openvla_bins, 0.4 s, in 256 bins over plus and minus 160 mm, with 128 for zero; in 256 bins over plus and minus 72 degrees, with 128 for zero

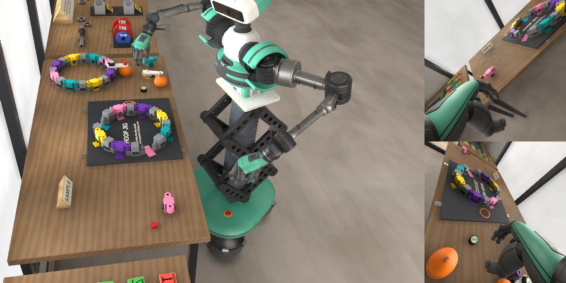R -347 -398 2175, -10 79 60, -44 51 -74, 44, tips 15 17 124, 23 76 125, 6 76 125, -10 40 66, -22 39 59. L 115 136 1545, -9 78 62, 99 4 10, 44, tips 16 -17 124, 24 -76 125, 7 -77 125, -10 -40 66, -21 -39 60. Base. Camera 1187, 8 -78 -62

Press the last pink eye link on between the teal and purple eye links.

128 128 128 128 128 128 117 128 128 128 128 128 128 128 128 128 128 128 128 128 128 128 128 128 128 128 128 128 116 128 128 128 128 128 128 128 128 128 128 128 128 128 128 128 128 129 128
